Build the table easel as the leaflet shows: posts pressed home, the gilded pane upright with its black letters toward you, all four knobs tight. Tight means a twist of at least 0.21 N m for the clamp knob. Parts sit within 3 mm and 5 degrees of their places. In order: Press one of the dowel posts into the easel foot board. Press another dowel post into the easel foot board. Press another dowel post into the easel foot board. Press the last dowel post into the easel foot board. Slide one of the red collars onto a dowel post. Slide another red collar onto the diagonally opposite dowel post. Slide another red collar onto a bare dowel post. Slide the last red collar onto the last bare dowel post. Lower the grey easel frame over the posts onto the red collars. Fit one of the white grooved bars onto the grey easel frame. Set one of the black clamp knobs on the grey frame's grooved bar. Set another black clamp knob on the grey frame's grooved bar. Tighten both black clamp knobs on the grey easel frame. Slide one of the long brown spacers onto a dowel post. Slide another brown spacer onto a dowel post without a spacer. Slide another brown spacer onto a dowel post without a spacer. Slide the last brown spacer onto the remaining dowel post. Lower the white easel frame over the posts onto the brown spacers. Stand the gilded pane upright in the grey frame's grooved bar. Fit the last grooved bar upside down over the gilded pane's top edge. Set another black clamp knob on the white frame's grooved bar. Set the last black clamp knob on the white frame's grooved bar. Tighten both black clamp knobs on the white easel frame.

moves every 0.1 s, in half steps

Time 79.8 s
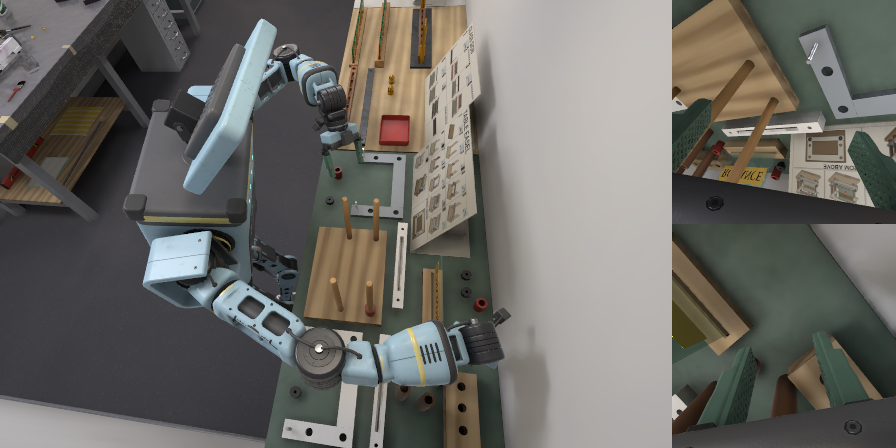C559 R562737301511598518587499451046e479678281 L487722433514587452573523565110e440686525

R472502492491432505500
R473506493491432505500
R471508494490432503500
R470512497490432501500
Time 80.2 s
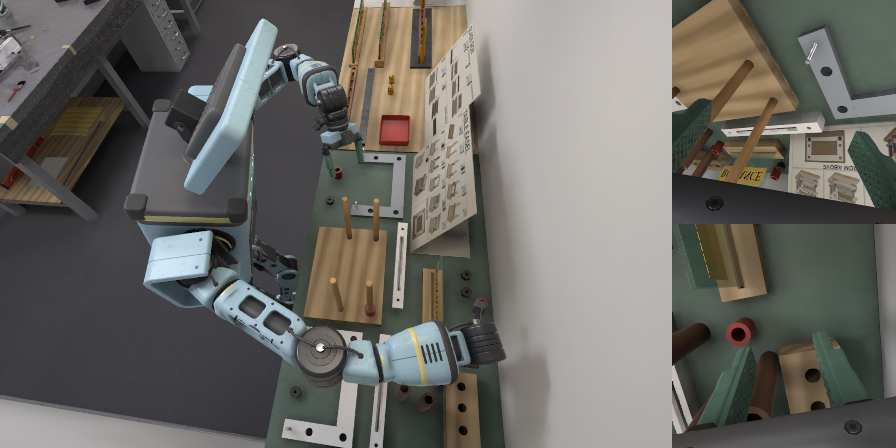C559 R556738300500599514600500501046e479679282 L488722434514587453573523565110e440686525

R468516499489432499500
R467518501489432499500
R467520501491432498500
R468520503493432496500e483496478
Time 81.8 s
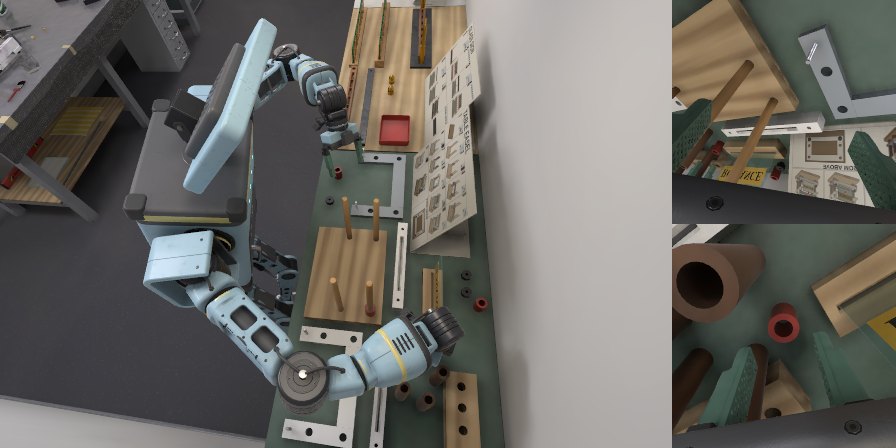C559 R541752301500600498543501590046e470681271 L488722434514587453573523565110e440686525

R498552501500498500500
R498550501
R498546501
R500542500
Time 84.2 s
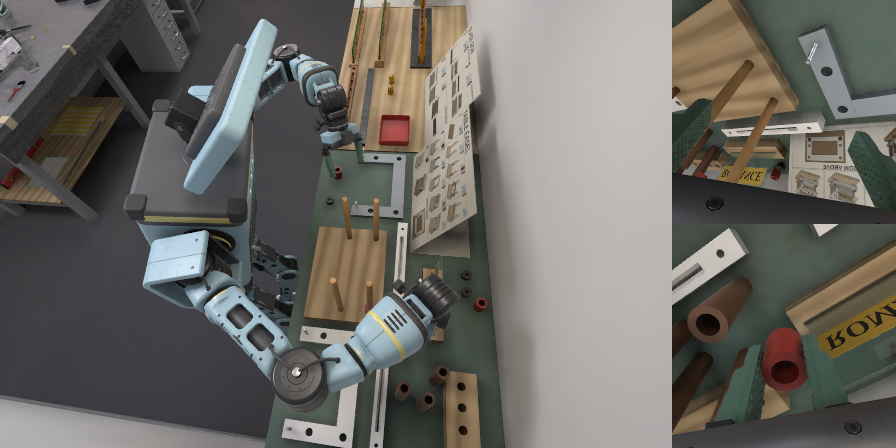C559 R536733315501600498542501591030e470675271 L488722434514587453573523565110e440686525

R467438606e522462531
R465438606501498502500
R468436608501496502500
R468442608
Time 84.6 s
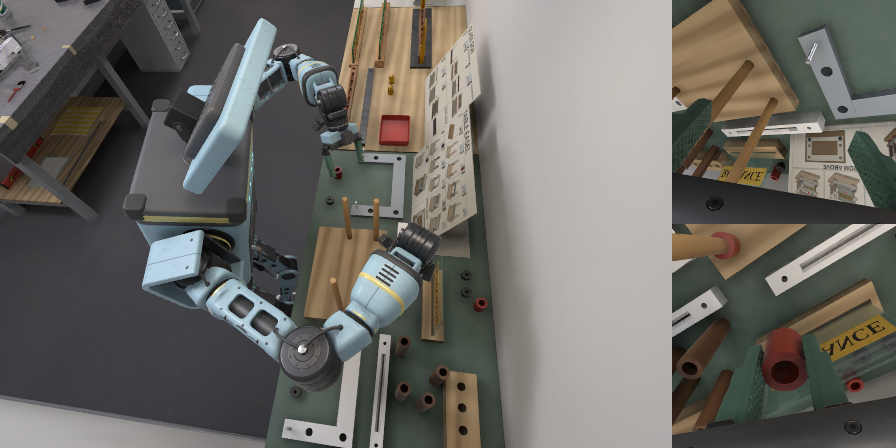C559 R528719339501600498540502591030e476667279 L488722434514587453573523565110e440686525

R464444609500498500500
R458454611500496500500e528466560
R449478607e525474557
R439512602501496502500e524492551
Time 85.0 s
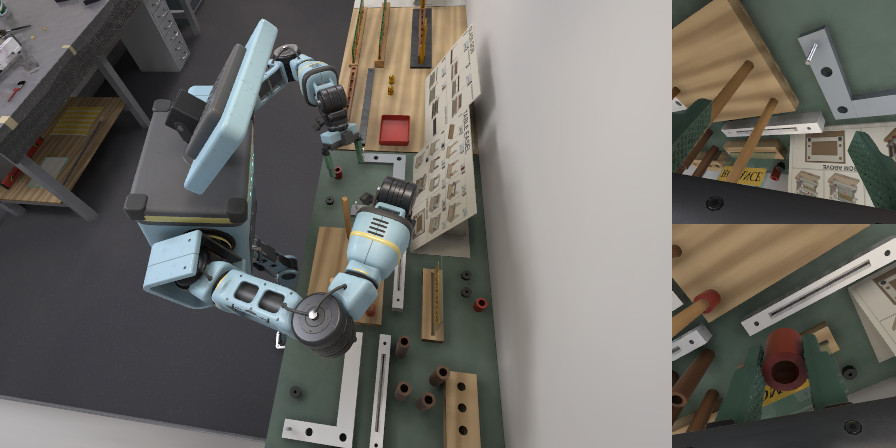C559 R518712362502600497539502592030e482661292 L488722434514587453573523565110e440686525

R433548585e521510542
R433580562502496499500e519528528
R435600542502496499500e516540518
R438610529e515548514
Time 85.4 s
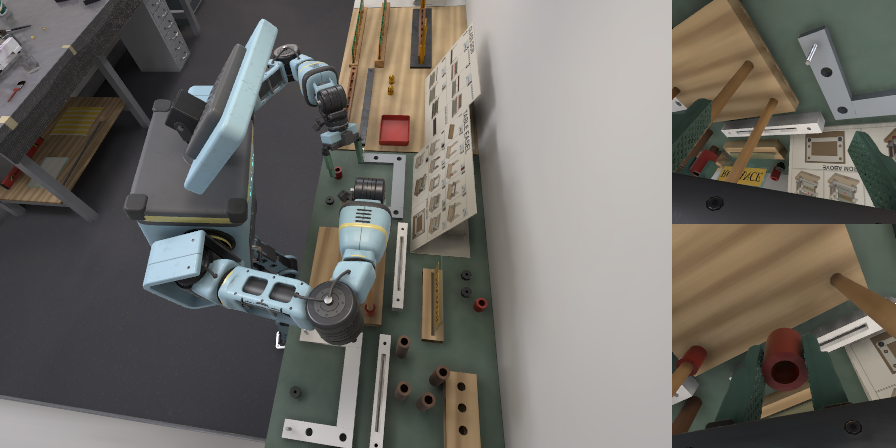C559 R503730375502600498536501593030e486666299 L488722434514587453573523565110e440686525

R442604523
R446602520501498502500
R457590517
R472578511
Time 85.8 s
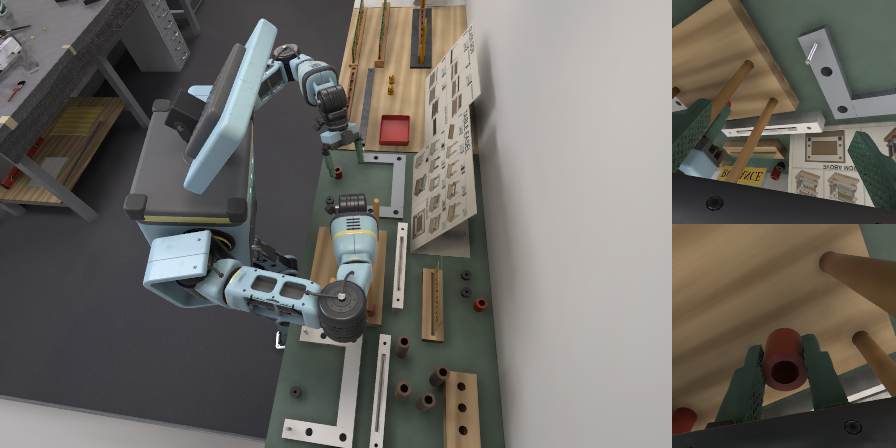C559 R493751379501600499535501594030e489677303 L488722434514587453573523565110e440686525

R485560505
R494540502
R500522500
hold
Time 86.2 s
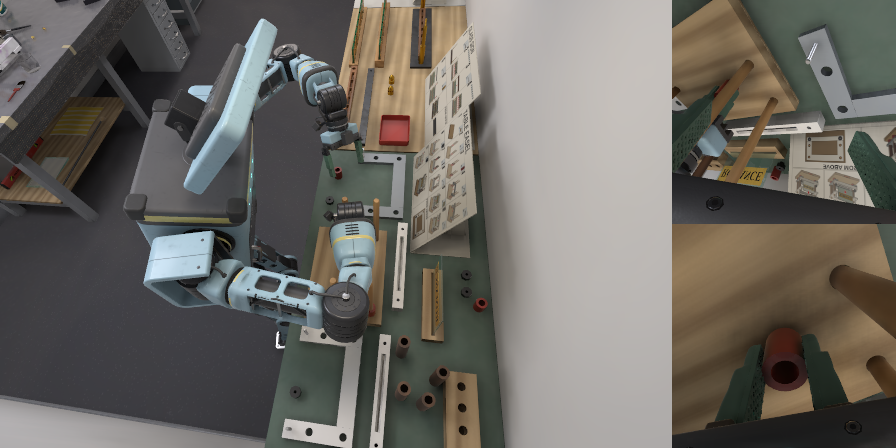C559 R491759380501600499535500594030e490682305 L488722434514587453573523565110e440686525

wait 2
R500502500
R500506500499500498500
R500510500
R500510500
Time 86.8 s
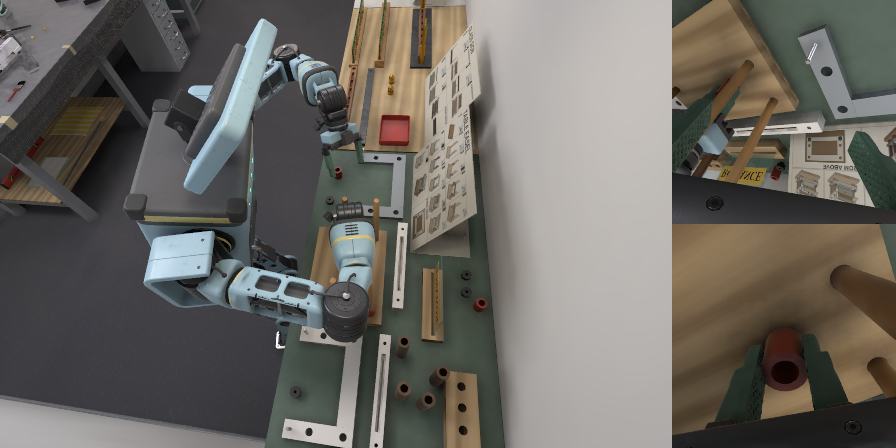C559 R491760380502600499535500594030e490683305 L488722434514587453573523565110e440686525

R500508500
hold
R499502498
hold
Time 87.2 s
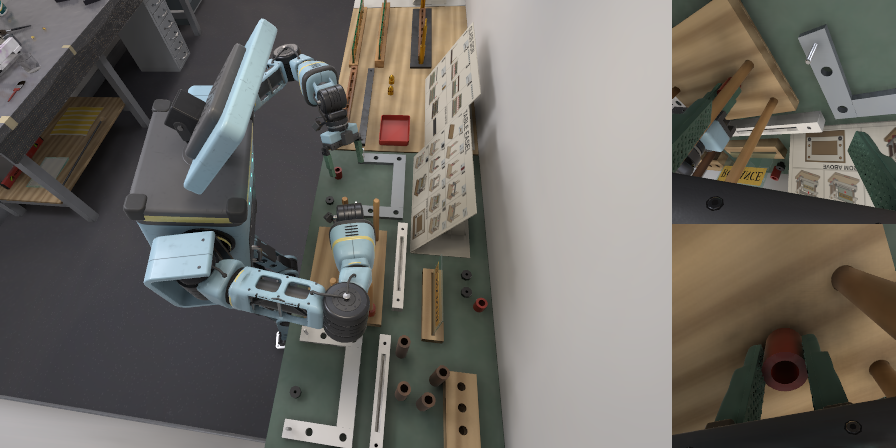C559 R491761380502600499535500594030e490684305 L488722434514587452573523565110e440686525

hold
R500502500500500500516
hold
hold
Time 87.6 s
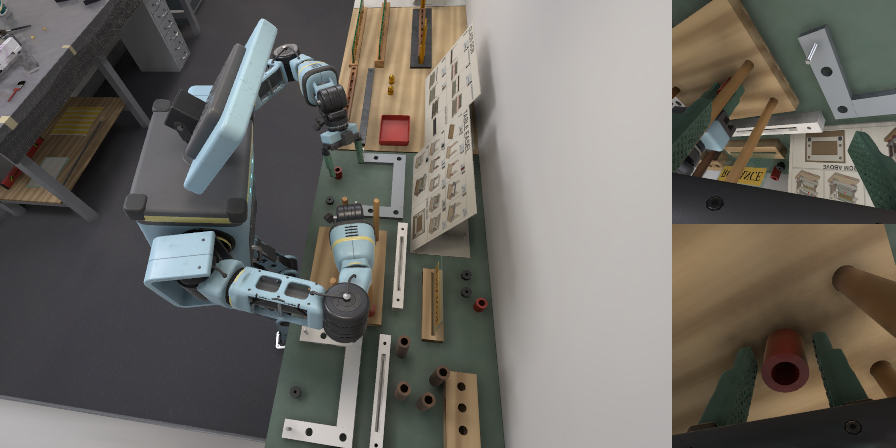C559 R491762380502600499535500594046e490684305 L488722434514587453573523565110e440686525

hold
R500488500e501486502 L503494495500498500460
R500470500 L510482484499496498460
R501446496500500500540 L521462465499490496460
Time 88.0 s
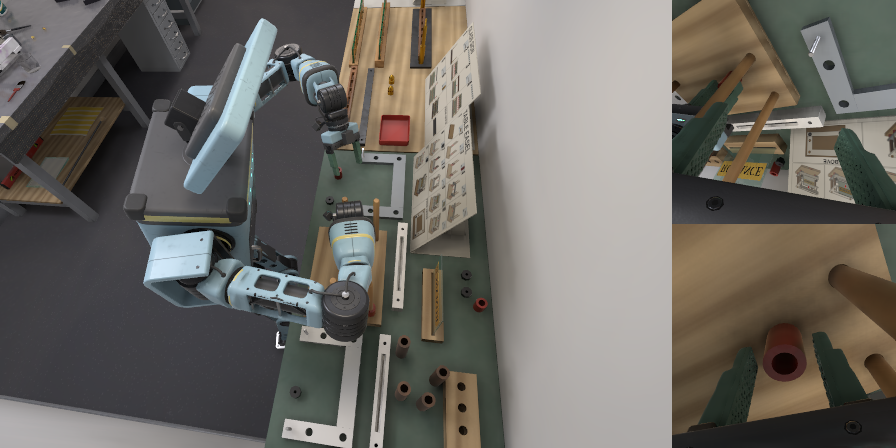C559 R491757380502600499535500594047e490681305 L489719431516587453571523566079e442686524

R500422487500500500540 L531438443500482492461
R501414462506502507540 L541422427499478490500
R500424423516502518540 L544414418499476490500
R519448411528504529500 L541418408499474490500e577440416
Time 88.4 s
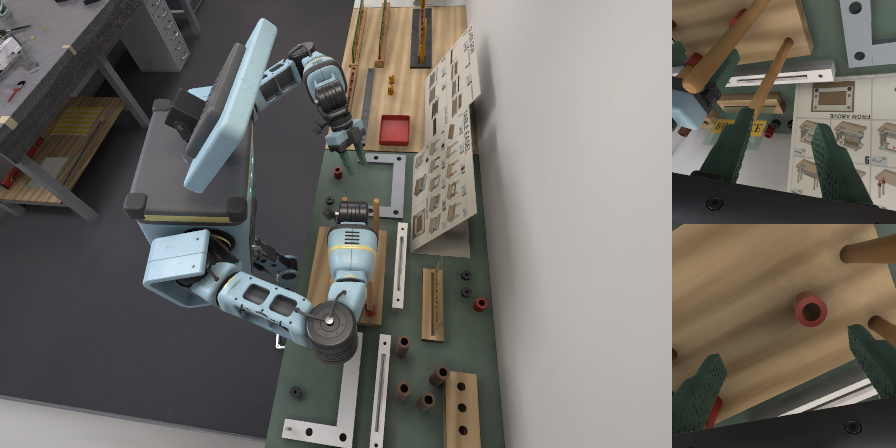C559 R492740368494600507536496593105e484674291 L498702415530585456560518577047e457678512

R555474431538506537500 L532428397501472489500
R577498464538506537500 L517446389500472487500
R582514496531504528500e507536508 L502466382500474487500
R567520513520502519500 L486492383500472487500
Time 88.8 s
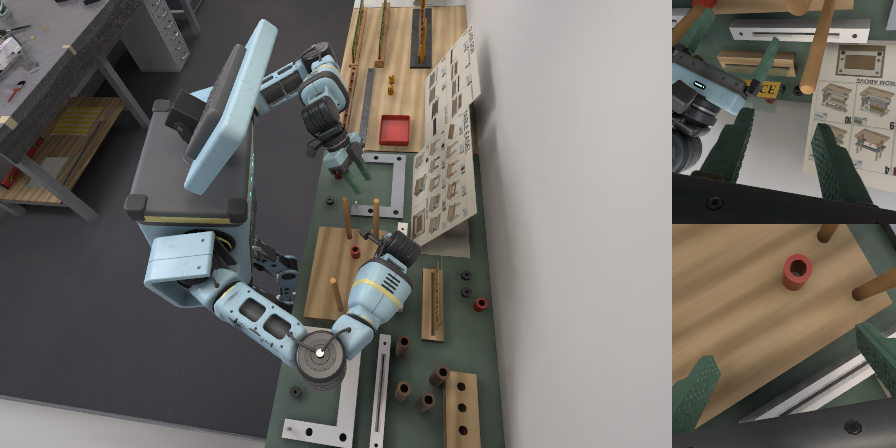C559 R508741362470590531542483589109e478681281 L501692390546582465545513589047e472665488

R544514514512502511500 L473520389502470487500
R521508506507502504500 L464554413502468487500
R507504502 L457588448502468487500
L455610482503472489500
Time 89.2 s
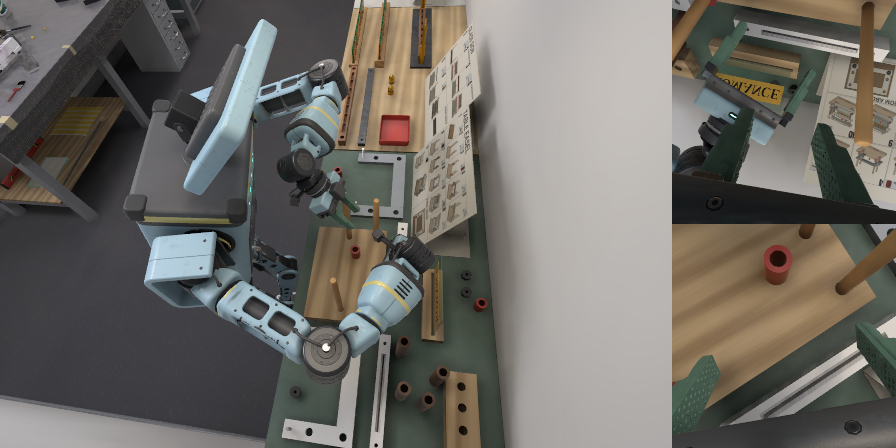C559 R512742364467587536543480588109e480685284 L493707374560577480523507597047e479662462

L457618504503474491500
L458620515505474490500
L458618515506476492500
L462606511504478493500e500546437
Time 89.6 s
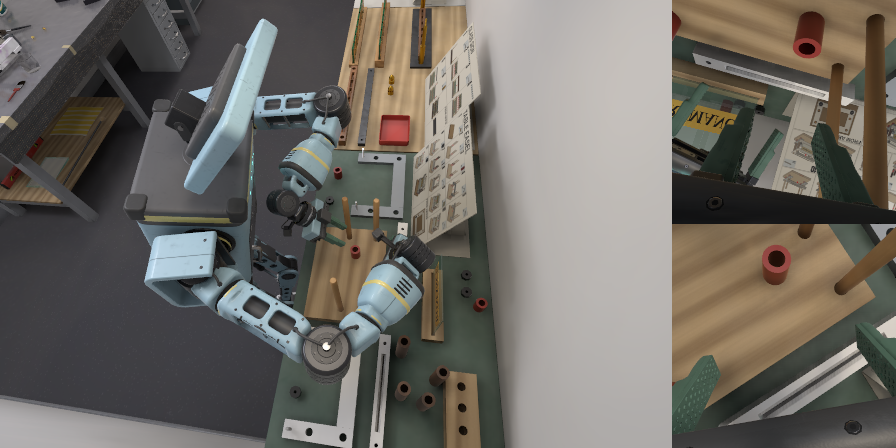C559 R512742364467587535543481588109e481685284 L484733377568573495505502600047e481673448

L468588512505480494500e494526439
L478566509503486495500e494520454
L485544506501492498500
L493522504502496499500
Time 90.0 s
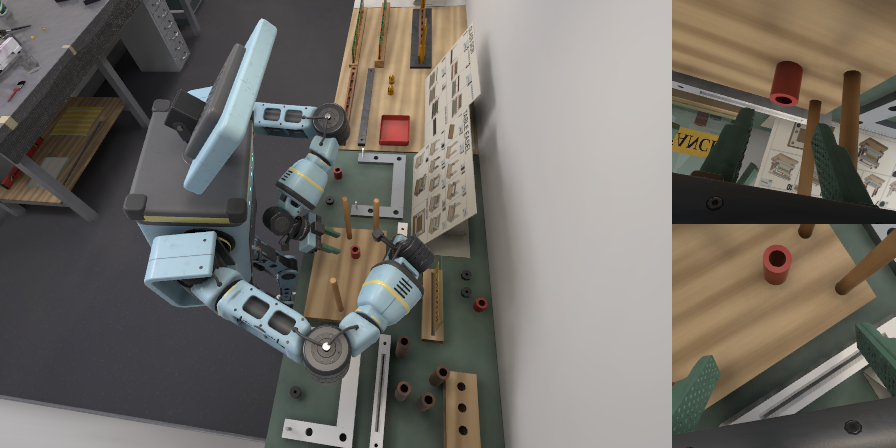C559 R512742364467587535543481588109e480685284 L480745379571571503496500600047e480679438

L496508501
hold
L500500500
hold
L506504500
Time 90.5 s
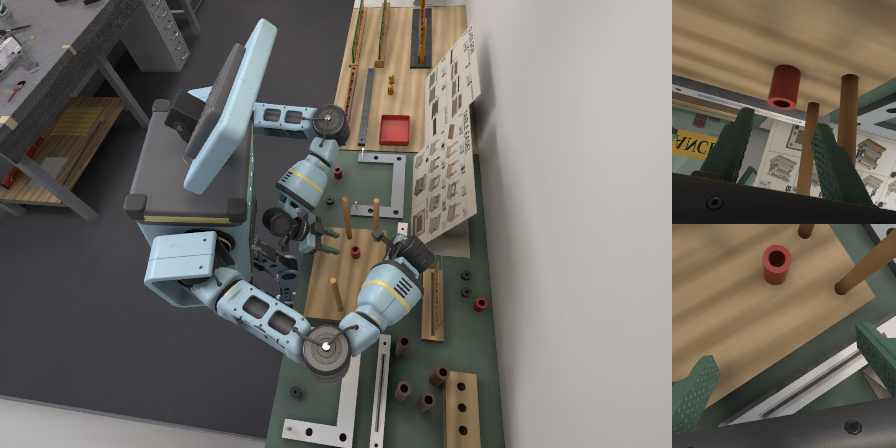C559 R512742364467588535543481588109e480684284 L479746379571571503496500600047e480679437

L513514500
L523524501
L534534500
L537538499
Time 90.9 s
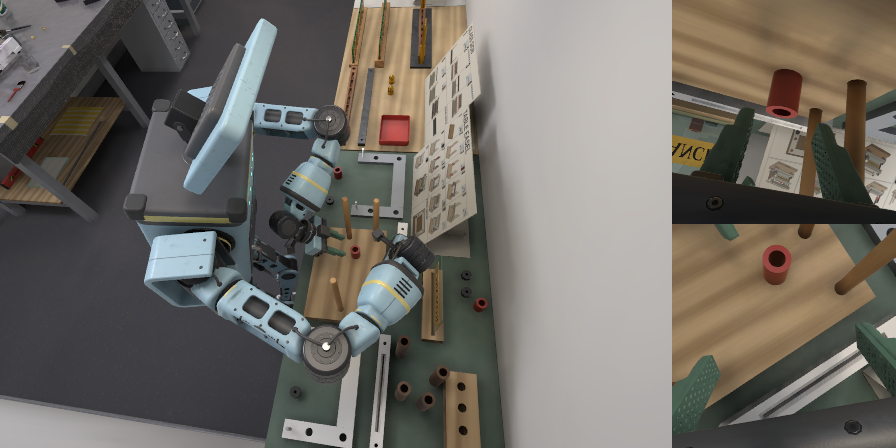C559 R512742364467588535543481588109e480684284 L484751379571571503496499600047e480681438

L534534500
L530530502
L530530502
L528526502
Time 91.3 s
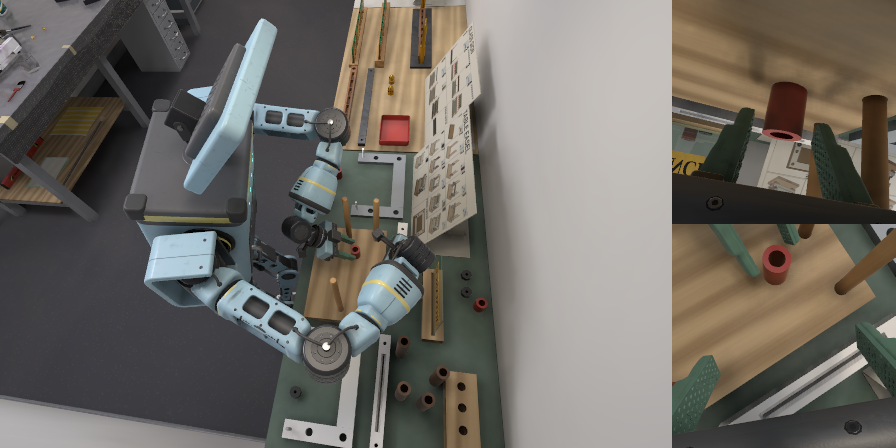C559 R512742364467588535543481588109e480684284 L491758379571571503496499600047e480684440

L520518503
L511512501
hold
hold
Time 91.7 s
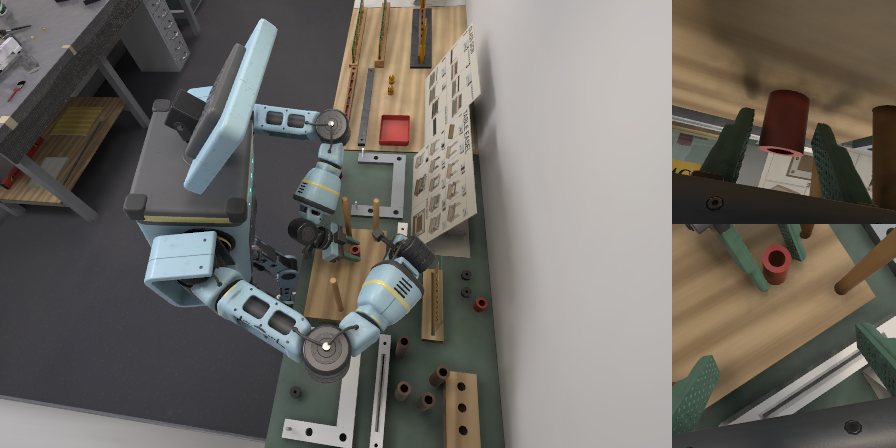C559 R512742364467588535543481588109e480684284 L494761379571571503496500600047e480685440

hold
hold
L500500500500498500460
L500500500500498500460
L500500500500500500461
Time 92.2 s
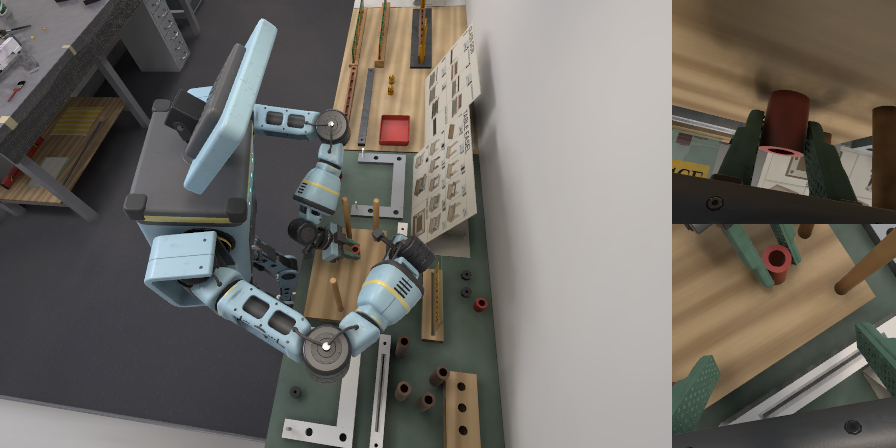C559 R512742364467588535543481588109e480684284 L494761379571571504495500600032e480685440

hold
L500496500
L500484500
L498466501
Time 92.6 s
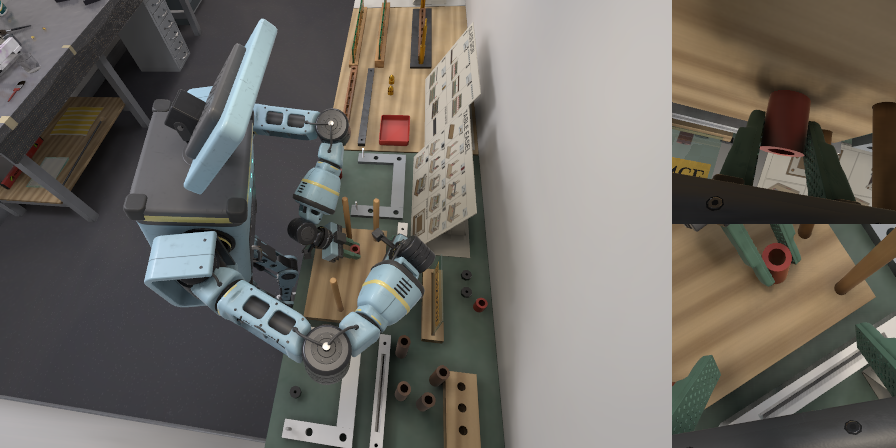C559 R512742364467587535543481588109e480684284 L494759379571571504495500600031e480684441

L492440500500502500500
L485414500500508500500
L473398500500524500500
L461390497500544500500
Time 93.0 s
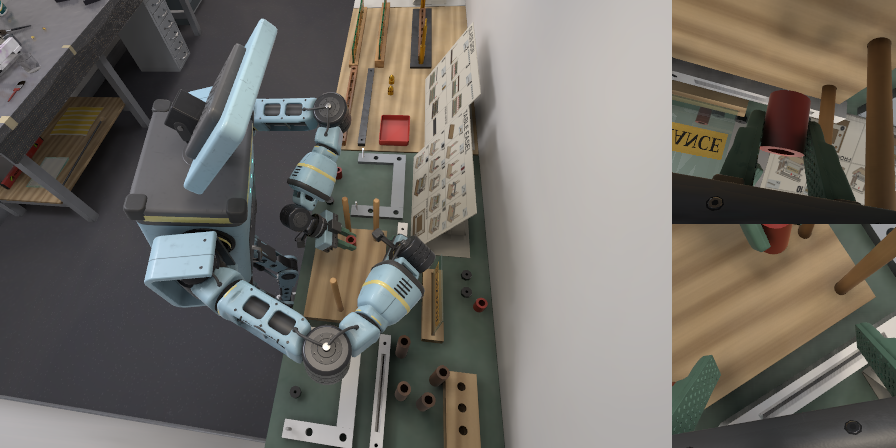C559 R512742364467587536543480588109e480684284 L491742379571571497504500600031e481672445

L457390494500558500500
L457392494500564500500
L457394494500566500500
L460400499501568502500
